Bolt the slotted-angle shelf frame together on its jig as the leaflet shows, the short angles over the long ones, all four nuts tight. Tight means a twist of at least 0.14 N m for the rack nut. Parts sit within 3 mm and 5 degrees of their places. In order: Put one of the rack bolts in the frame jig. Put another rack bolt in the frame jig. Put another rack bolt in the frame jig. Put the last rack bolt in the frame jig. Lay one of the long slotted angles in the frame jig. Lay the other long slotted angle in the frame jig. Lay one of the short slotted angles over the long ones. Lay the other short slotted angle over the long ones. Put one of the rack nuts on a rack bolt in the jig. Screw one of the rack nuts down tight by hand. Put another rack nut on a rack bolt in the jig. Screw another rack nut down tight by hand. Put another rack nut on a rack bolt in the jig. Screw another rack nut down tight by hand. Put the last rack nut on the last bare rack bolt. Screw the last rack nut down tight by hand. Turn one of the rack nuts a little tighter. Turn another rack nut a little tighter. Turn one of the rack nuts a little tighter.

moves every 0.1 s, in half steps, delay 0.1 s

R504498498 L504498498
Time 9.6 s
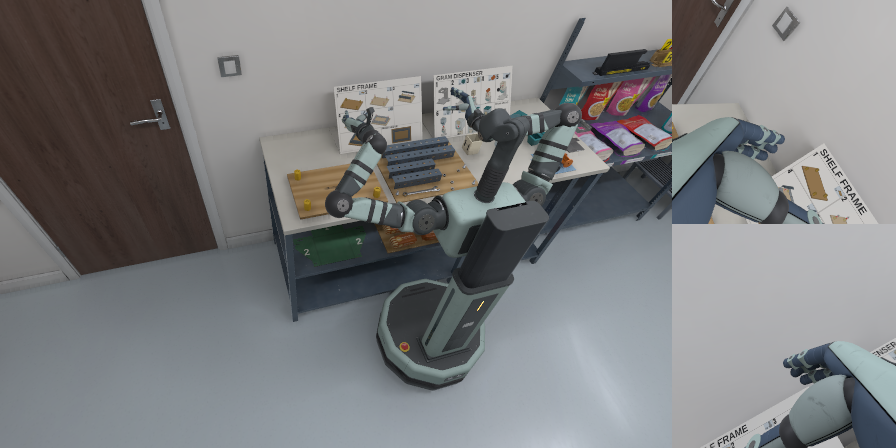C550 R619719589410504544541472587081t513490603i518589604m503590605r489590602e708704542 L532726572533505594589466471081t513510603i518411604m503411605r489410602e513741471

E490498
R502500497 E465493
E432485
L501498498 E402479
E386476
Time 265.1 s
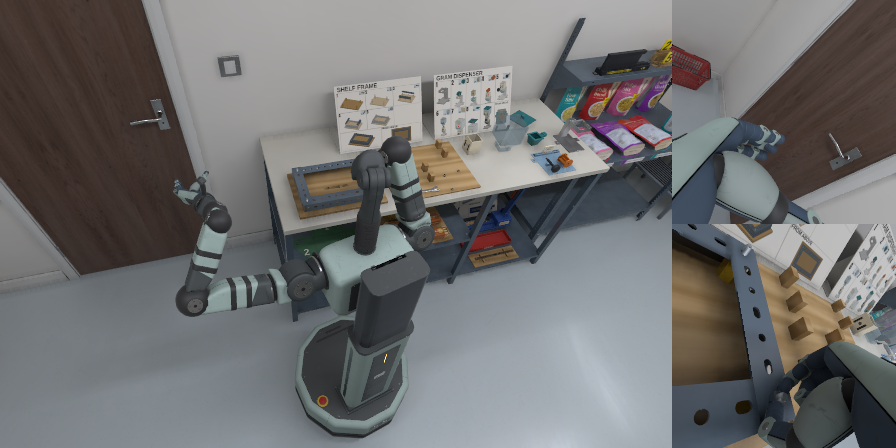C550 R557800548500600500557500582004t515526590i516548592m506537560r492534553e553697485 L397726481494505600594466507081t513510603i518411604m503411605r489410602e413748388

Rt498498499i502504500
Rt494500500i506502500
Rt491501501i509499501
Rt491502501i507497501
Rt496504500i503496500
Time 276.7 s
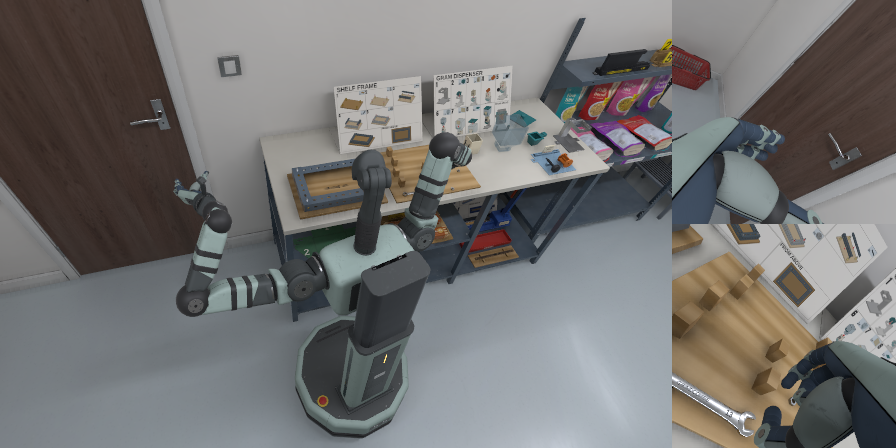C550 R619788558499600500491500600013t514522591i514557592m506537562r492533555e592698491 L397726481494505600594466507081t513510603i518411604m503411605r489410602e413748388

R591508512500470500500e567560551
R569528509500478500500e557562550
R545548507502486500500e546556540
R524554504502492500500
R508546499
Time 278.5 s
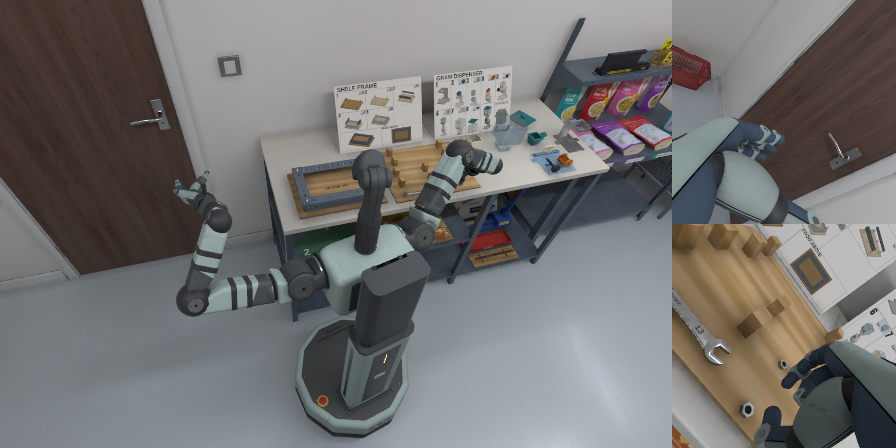C550 R641801562500600500467500595013t514522591i514557592m506537562r492533555e611717506 L398726481494505600594466507081t513510603i518411604m503411605r489410602e413748388

R504542501502506502500
R504542499502504502500
R502538498
R500534498
R500518498
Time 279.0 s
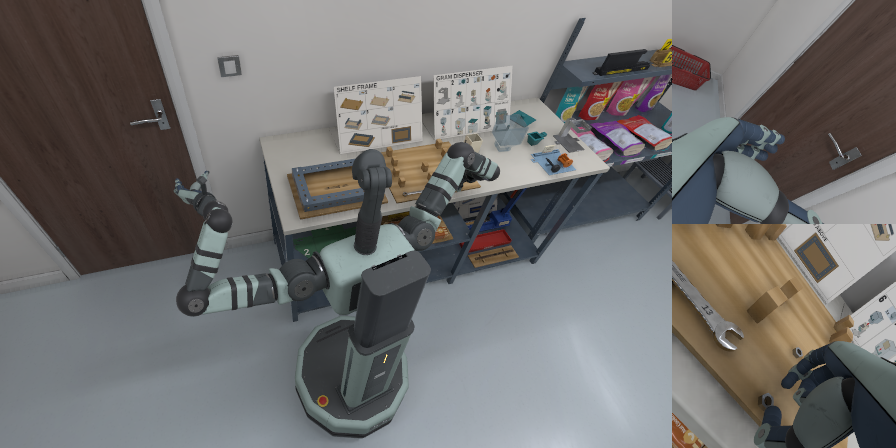C550 R642811562499600501471498596013t514522591i514557592m506537562r492533555e613721508 L398726481494505600594466507081t513510603i518411604m503411605r489410602e413748388

R500506498
hold
hold
R500500498
R498502500500500498500
hold
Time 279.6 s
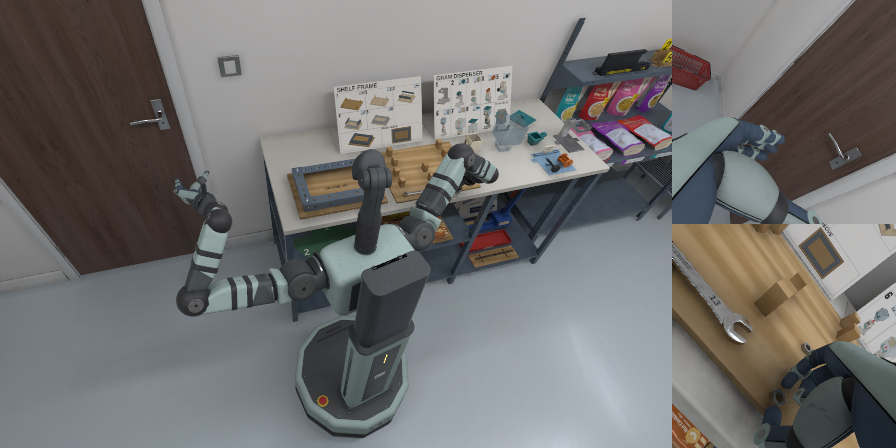C550 R641814562499600501471498596013t514522591i514557592m506537562r492533555e614723509 L398726481494505600594466507081t513510603i518411604m503411605r489410602e413748388

Ri500501500
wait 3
Rt500502500i500499500
R500500498t500505500i500495500
hold
hold
Ri500495501
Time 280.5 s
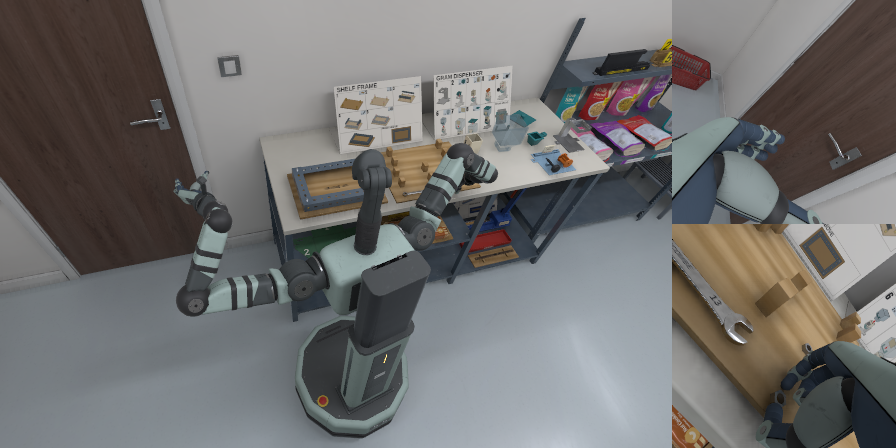C550 R641814562499600501471499596007t514525591i515554591m506537562r492533555e614723509 L398726481494505600594466507081t513510603i518411604m503411605r489410602e413748388

hold
Rt500501500i500495500
Rt500499499i500499499
Rt501502498i501498498m500500499r500501499
Rt501505497i501496497m500500497r500500497
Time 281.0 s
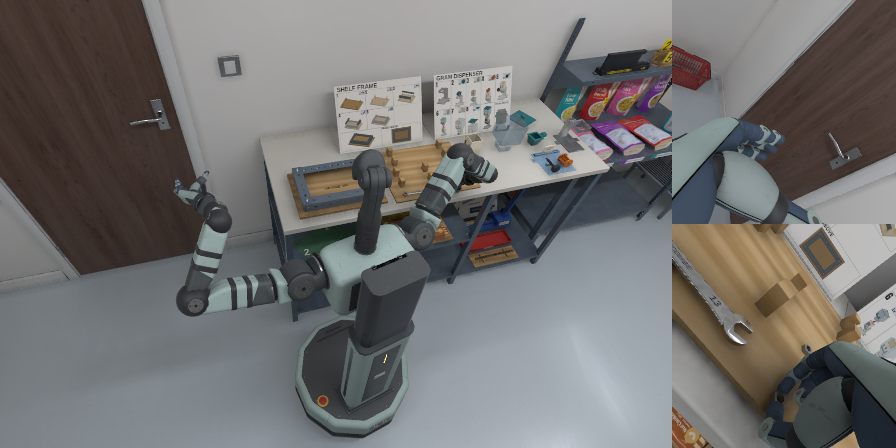C550 R641814563499600501471498596004t514526591i515549592m506537562r492533555e614723509 L397726481494505600594466507081t513510603i518411604m503411605r489410602e413748388

R500496498
R500476498t501506498i501494498m500500497r500500498
R500452498m500500497r500500498
R500426498r500500498
R498406498m500500497r500500498
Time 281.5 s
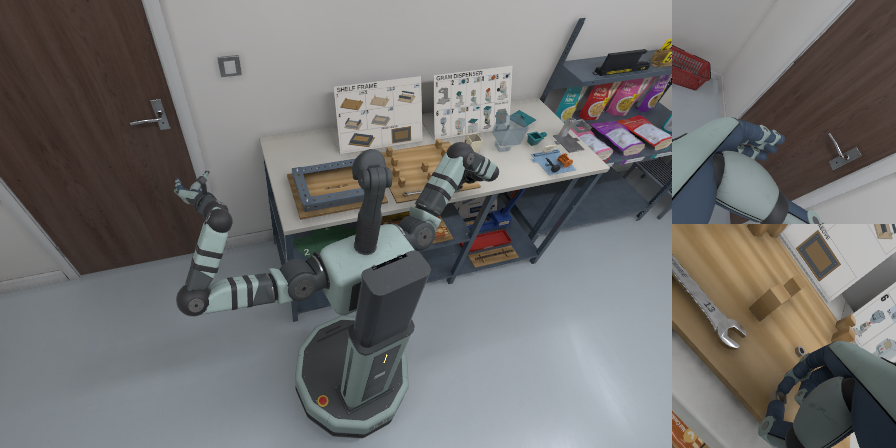C550 R641807562499600501471499596003t515527590i516549591m506537558r492534552e611718507 L398726481494505600594466507081t513510603i518411604m503411605r489410602e413748388

R490406496500488500500r500500498
R483420495500474500500
R477450492500460500500m500500498r500501498
R471482491500450500500
R467498491498444502500
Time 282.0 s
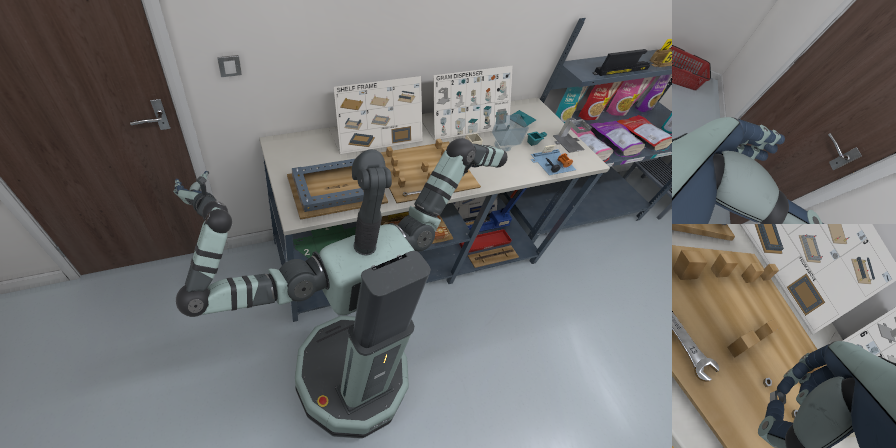C550 R637788561500600501451499587003t515527590i516549591m506537555r492534549e611713502 L397726481494505600594466507081t513510603i518411604m503411605r489410602e413748388

R463500490498442502500m500501498r500501498
R463500488500442500500
R463500488500440500500e527522496
R463498488500442500500e532520491
R463498488500442500500e528520492
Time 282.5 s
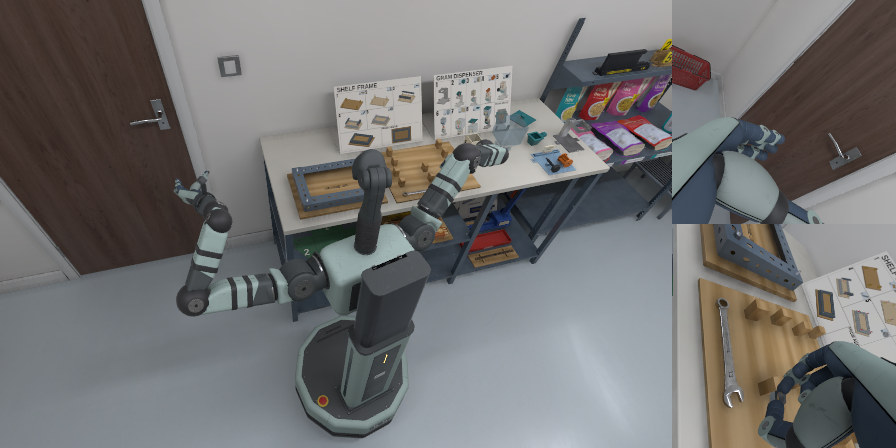C550 R628789559500600500415500553004t515527590i516549591m506538552r492535547e617718502 L398726481494505600594466507081t513510603i518411604m503411605r489410602e413748388

R463498488500442500500e524522500
R463498488500440500500e520522503
R461498488500440500500e515524508
R463500488500442500500e510526514
R465500488500444500500e504520515
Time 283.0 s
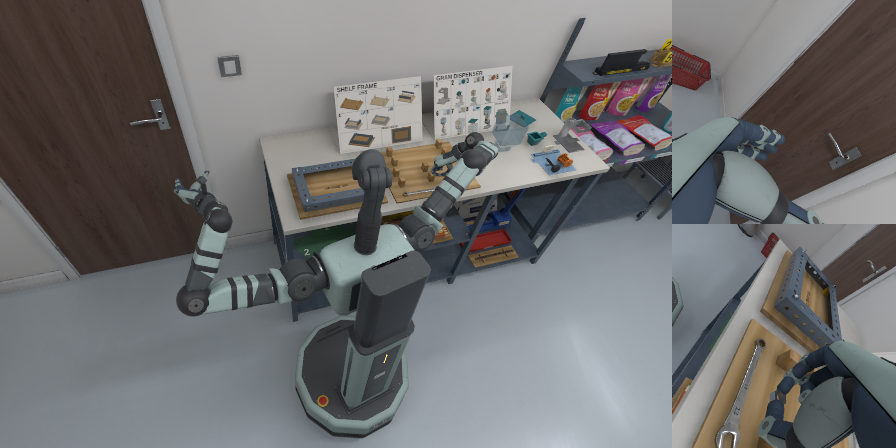C550 R618788556500600500400500501004t515527590i516549591m506538552r492535547e622723502 L398726481494505600594466507081t513510603i518411604m503411605r489410602e413748388

R467498491500448500500e498508512
R473498492498460500500e493502509
R481498491498472500500e491498507
R489498494500484500500e495498503
Re498500502
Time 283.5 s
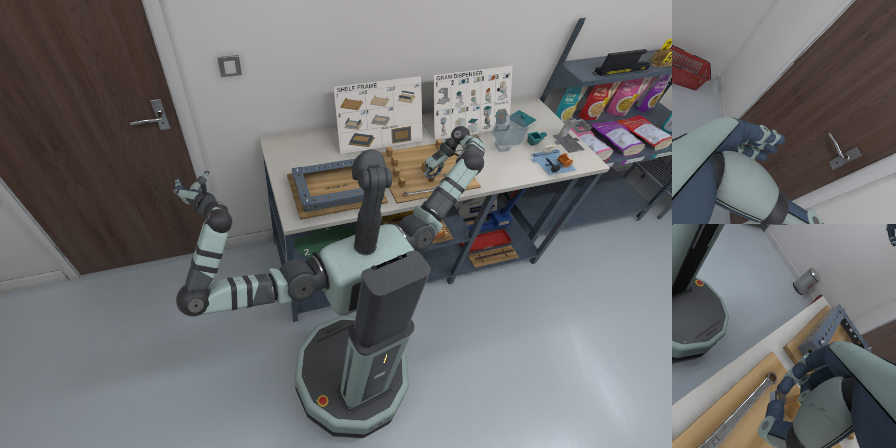C550 R610788554501600500409500458004t515527590i516549591m506538552r492535547e621725505 L397726481494505600594466507081t513510603i518411604m503411605r489410602e413748388

hold
hold
hold
B502502506
B505504517
B508507530
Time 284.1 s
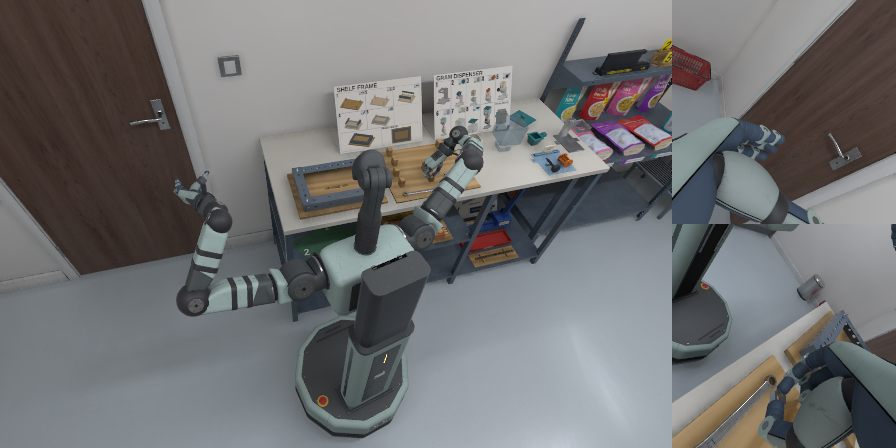C550 R608789556500600500410500456004t515527590i516549591m506538552r492535547e618726507 L397725480493505600594466508081t513510603i518411604m503411605r489410602e413748386

B511511542
B514514552
B516516560
B518518568
B519519573
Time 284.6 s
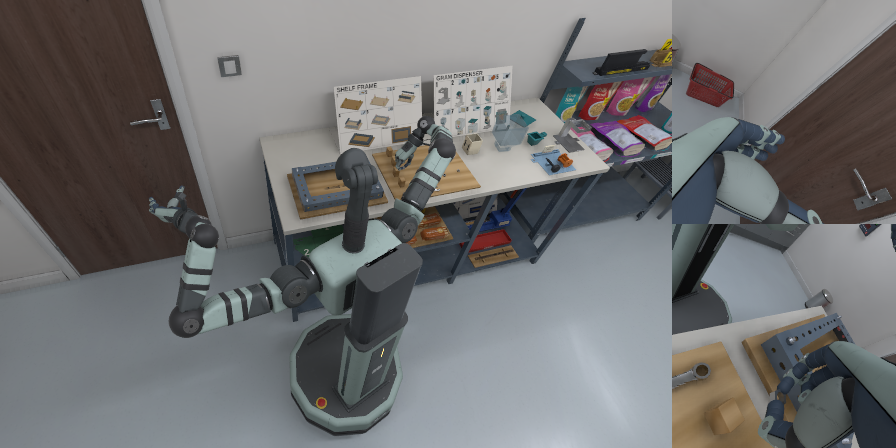C550 R577788568500600500418500443004t515527590i516549591m506538552r492535547e597726521 L381726460477505597591466523081t513510603i518411604m503411605r489410602e412748370

B520520577
B520520578
B520520576
B519519573
R502498497 B518518567
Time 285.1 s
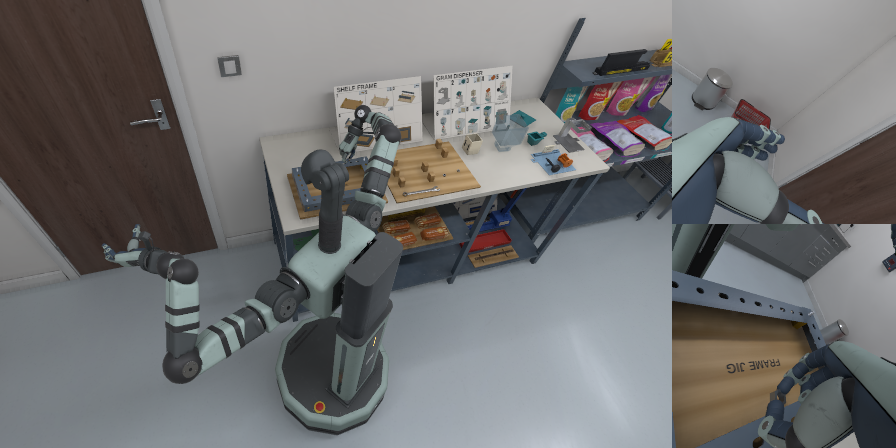C550 R520788577500600500437500422004t515527590i516549591m506538552r492535547e552726538 L361726418451505587581466548081t513510603i518411604m503411605r489410602e416748341

B516516561
B514513552
B511510542
B508508531
B505505518
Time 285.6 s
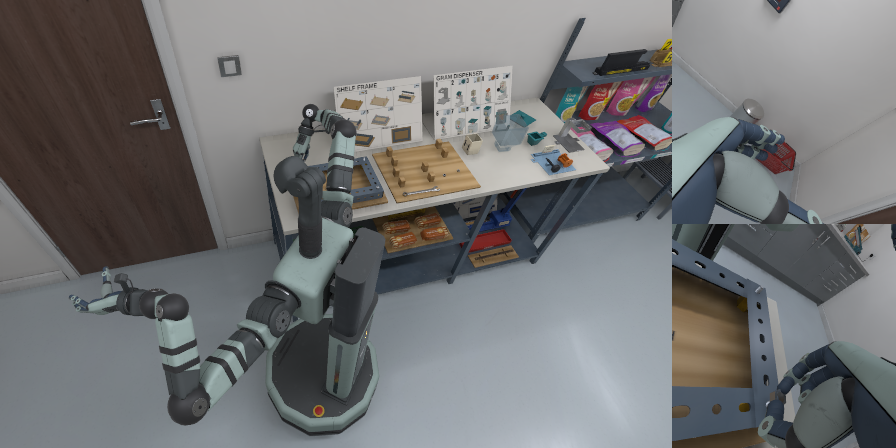C550 R476788573501600500456501410004t515527590i516549591m506538552r492535547e515725541 L354726384433505574569466564081t513510603i518411604m503411605r489410602e425748320

hold
hold
hold
hold
hold
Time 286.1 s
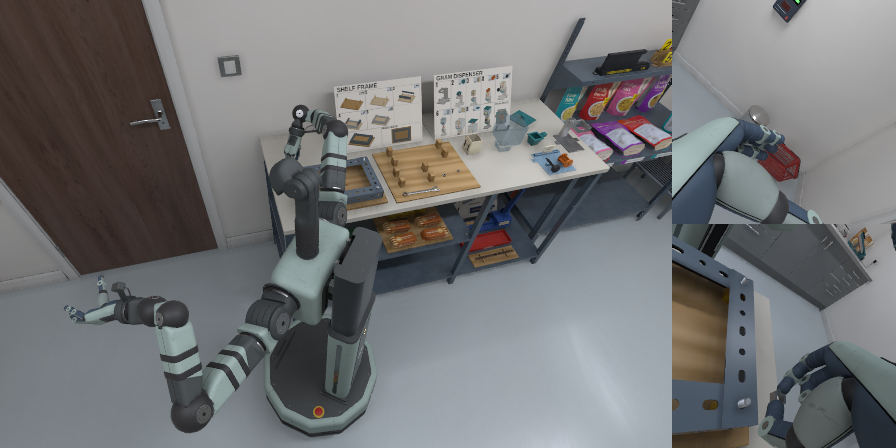C550 R470788572500600500458500409004t515527590i516549591m506538552r492535547e510725541 L355726379431505572567466566081t513510603i518411604m503411605r489410602e427748317

hold
hold
hold
R505514496
R508530493
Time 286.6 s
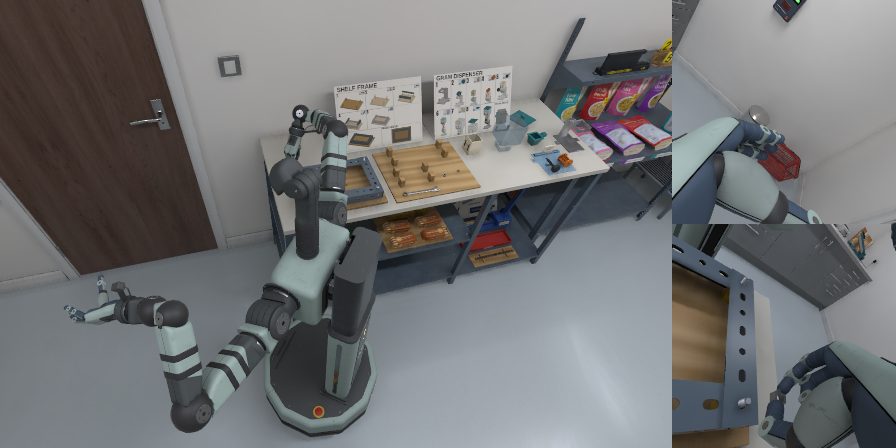C550 R470790572500600500458500409004t515527590i516549591m506538552r492535547e509725541 L354726379431505572567466566081t513510603i518411604m503411605r489410602e427748317

R509536495
R507530496
R505516496
R503504497
hold
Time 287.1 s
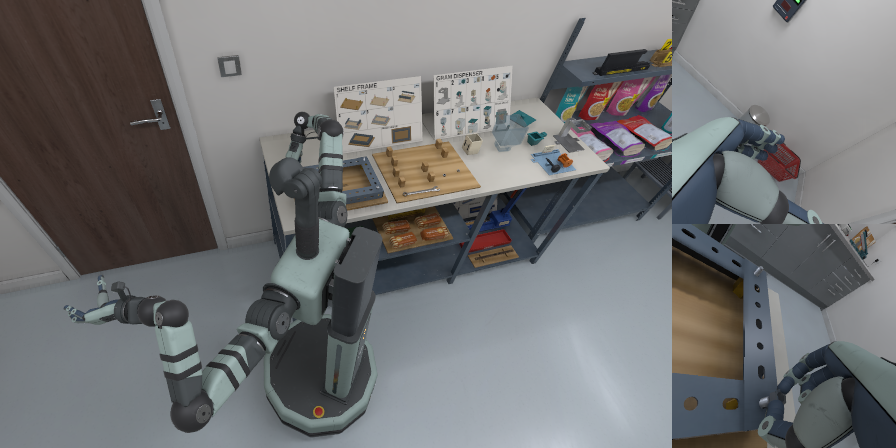C550 R471796571500600500458500409004t515527590i516549591m506538552r492535547e506726542 L354726379431505572567466566081t513510603i518411604m503411605r489410602e427748317

hold
R502506499t501506498i501494496r500501500
R502512499
R500514497
R500514497
hold
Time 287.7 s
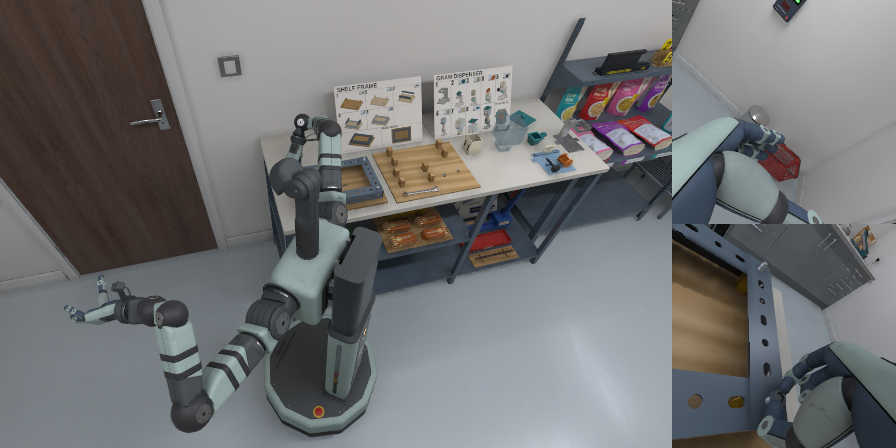C550 R471799571500600500458500409004t515527590i516548591m506538552r492536547e504727542 L354726379431505572567466566081t513510603i518411604m503411605r489410602e427748317

R502502499
hold
hold
R502500499500518500500t501508497i501493497
R502500499500538500500t501509497
R503500497500558500500
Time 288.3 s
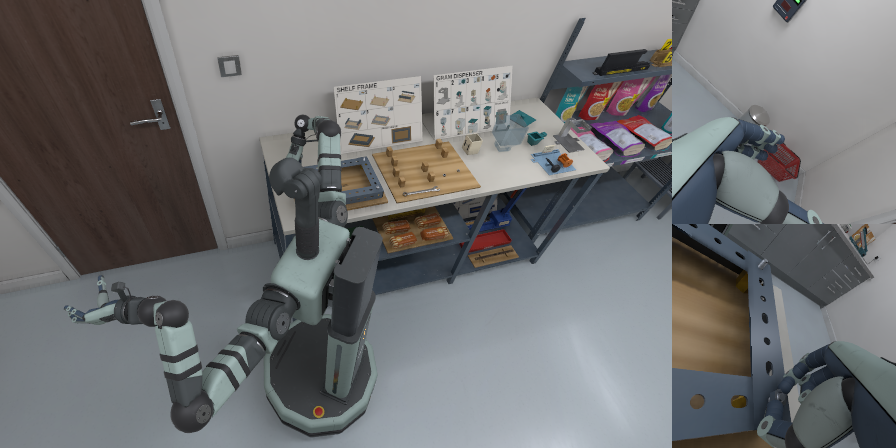C550 R471799571500600500454500411004t515527590i516548590m506538552r492536547e504726542 L354726379431505572567466566081t513510603i518411604m503411605r489410602e427748317

R503500497500574500500
R503500497500584500500
R503502497502584499500
R502502496502584499500e473454457
R502500496502584499500e456460456
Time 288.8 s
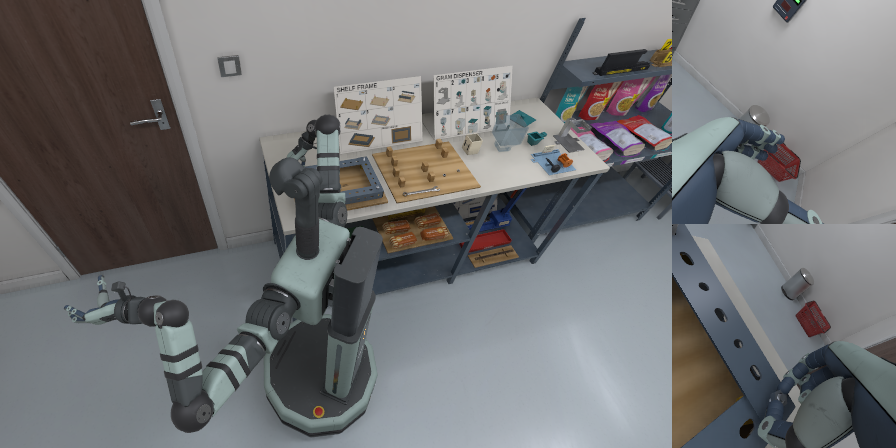C550 R471799571500600500406500465004t515527590i516548591m506538552r492536547e501712531 L355726379431505572567466566081t513510603i518411604m503411605r489410602e427748317

R500500497500584500500e449466457
R500500497501584502500
R500500497501584502500
R502500496500584500500
R502502496502584499500
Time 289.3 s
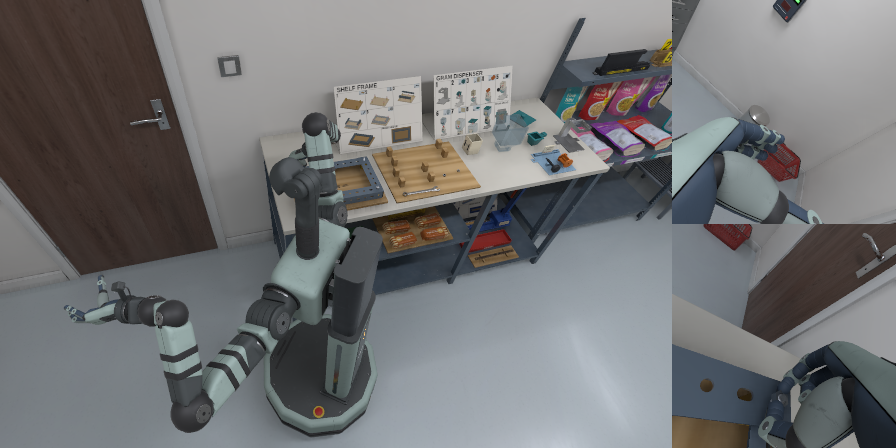C550 R471799572500600500409500540003t514527590i516548591m506538552r492536547e490703518 L354726379431505572567466566081t513510603i518411604m503411605r489410602e427748317

R500502497502584499500
R500500497500584500500t502509496i501492496
R500500497500584500500
R500500497500584500500e399522426
R499500496502584499500e407530429
